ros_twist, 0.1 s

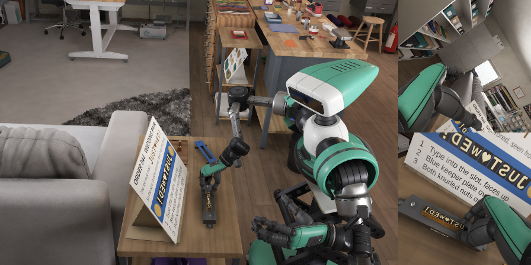R 490 -1 38, 5 21 -98, 100 -6 4, 4, tips 15 33 125, 16 58 126, 7 44 68, -10 41 61, -22 40 55. L 401 446 377, 65 -75 11, -76 -65 1, 96, tips 15 12 123, 21 -106 124, 4 -106 125, -13 -107 122, -28 -104 102. Base. Camera 678 1100 1029, -10 -84 -54, -99 9 6

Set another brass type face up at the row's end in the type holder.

right_twist: {linear: {x: 0.000, y: 0.000, z: 0.000}, angular: {x: 0.00, y: 0.00, z: 0.00}}
right_gripper: {position: 0.005}
right_thumb: {thumb_x: -0.001, thumb_y: -0.013, thumb_z: 0.000}
right_index: {index_x: -0.001, index_y: 0.016, index_z: -0.001}
right_middle: {middle_x: 0.000, middle_y: 0.000, middle_z: 0.000}
right_ring: {ring_x: 0.000, ring_y: 0.000, ring_z: 0.000}
right_little: {little_x: 0.000, little_y: 0.000, little_z: 0.000}
left_twist: {linear: {x: 0.000, y: 0.000, z: 0.000}, angular: {x: 0.00, y: 0.00, z: 0.00}}
left_gripper: {position: 0.096}
left_thumb: {thumb_x: 0.000, thumb_y: 0.000, thumb_z: 0.000}
left_index: {index_x: 0.000, index_y: 0.000, index_z: 0.000}
left_middle: {middle_x: 0.000, middle_y: 0.000, middle_z: 0.000}
left_ring: {ring_x: 0.000, ring_y: 0.000, ring_z: 0.000}
left_little: {little_x: 0.000, little_y: 0.000, little_z: 0.000}
cmd_vel: {linear: {x: 0.000, y: 0.000}, angular: {z: 0.00}}
